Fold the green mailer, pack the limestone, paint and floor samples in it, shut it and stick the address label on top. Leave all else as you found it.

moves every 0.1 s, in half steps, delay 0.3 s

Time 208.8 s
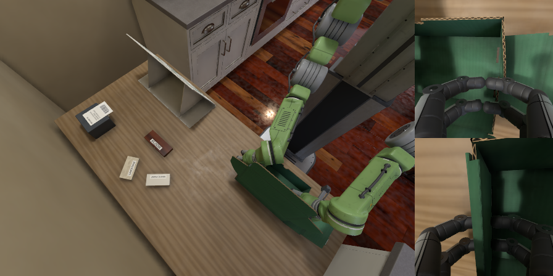C566 R547701308487599511571517431006t519494625i518516625m482516625r482495627e592626367 L588689267493598520573519434000t518509630i518494630m482490629r482507625e652620302

R502522505504498500500 Lt500499499i500503498m500502499r500502503
R502526505506498501500t499507495m500484492 Lt500502501i500499501m500498502r500506505
R502530505 Li500498501
R502532505506498501500m500484493 Lr500505504
R499532506t500507496i500485494 Lt500498499i500503498m500503498r500501502
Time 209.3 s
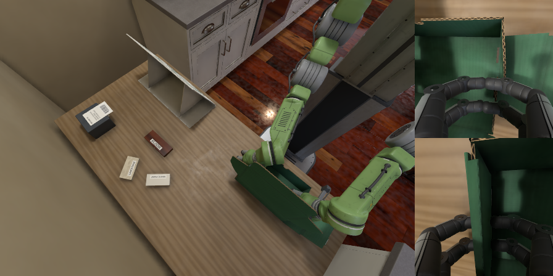C566 R547701308486598511571518432006t519494625i518516625m482516625r482494627e592626367 L588689267493598520573519434000t518507629i518496628m482493628r482505625e652620302

R499532506 Lt500494496i500509494m500509495r500495499
Ri500485495 Lt500491494i500513491m500512492r500491496
Rm500485495 Lt500494496i500509494m500508495r500495498
Lt500499500i500502499m500502499r500501502
Lt500502501i500498501m500497501r500505503
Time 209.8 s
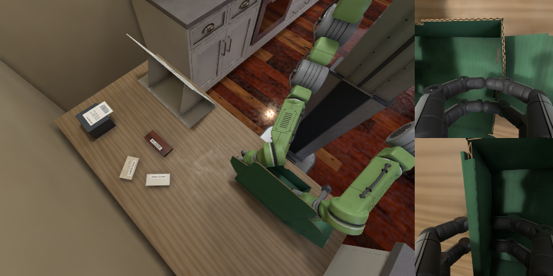C566 R547702308484598512571520432006t518493625i518516623m482516624r482494627e592626366 L588689267493598520573519434000t518508629i518495628m482493628r482506626e652620302

Lt500502501
R502528505 L503510504504500497500m500498501r500505503
R502524505 L507510508505500496500t500498499i500503499m500503499r500501502
R502518505 L511512513508500493500t500494496i500509494m500509495r500496499
R502514505 L513512514516500488500t500491494i500513491m500513492r500492496
R503512504m500485494 L510510510t500494496i500509494m500509495r500496499
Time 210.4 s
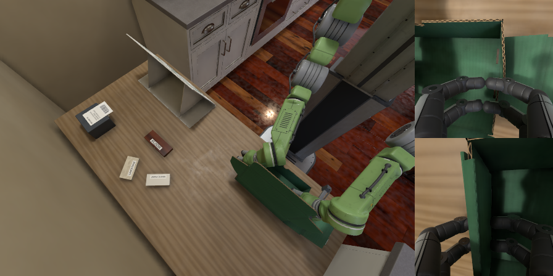C566 R547702308485598512571520432006t518493625i518516623m482516624r482494627e592626366 L589689267493598521573519434000t518509629i518494629m482491629r482507626e652620302

R503510504 L506510506500500500500t500499500i500502499m500502499r500501502
L503510504490500510500t500502502i500498502m500497502r500505504
Ri500485493 L501512503485500515500t500499500i500501500m500501500r500502502
Rr500523483 L499512502484500516500t500495497i500509495m500507496r500496498
L498514499483500518500t500492495i500514491m500512492r500491495
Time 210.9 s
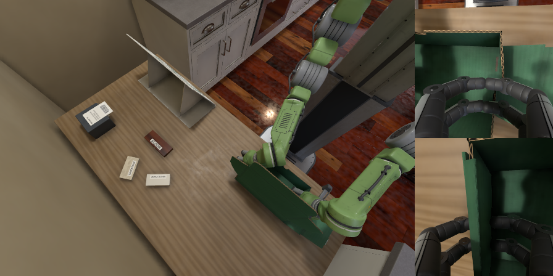C566 R547701308485598513571520432006t518493625i518516625m482516625r482494628e592626367 L591690269497597524574519435000t518507628i518495628m482493628r482506626e651619301

R503514504 L498516499486500517500t500492496
R502516505 L500516500489500512500m500510494r500492497
R502522505 L500516500493500508500
R500528504m500484493 Li500514492
R499530506 Lr500492496
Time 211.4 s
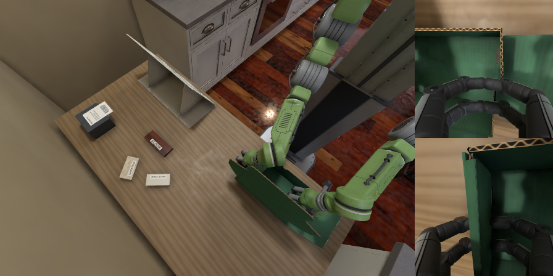C566 R547701308485598513571520432006t518493625i518516625m482516625r482494628e592626366 L590690268482598509571519432000t518506627i518495628m482494627r482506626e660623309

R499530506i500485494m500485494r500523484 L499516502t500492497i500515492
Lr500491496
Lt500491496m500510495
hold
Li500516490m500511494r500491495
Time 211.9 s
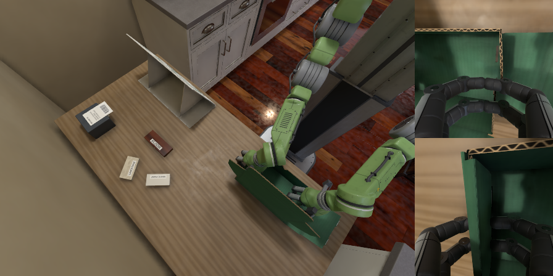C566 R547702308485598512571520432006t518493625i518516624m482516624r482494627e591626366 L590690268480598507570519431000t518506628i518495629m482495627r482506626e662624310

hold
R498530508 L501518503505500498500t501491495
R497530510 L501518503510500494500
R494530511 L502520505513500489500
R492530514 L502520505514500487500t500491495
R492532514 L502520505513500489500
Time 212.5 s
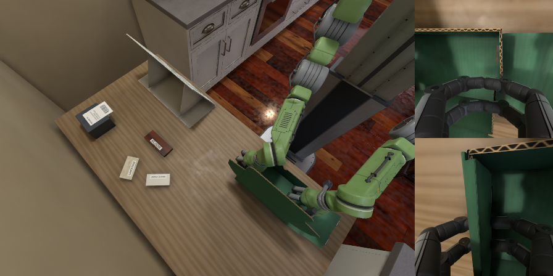C566 R547702308485598512571519432006t518493625i518516624m482516624r482494627e592626366 L590690268481598508570519432000t518505629i518495629m482494627r482506627e661624310

R491536513 L502520505510500494500
R491538513 L499520506506500497500
R491542513r500522485
R491544516i500485496
hold
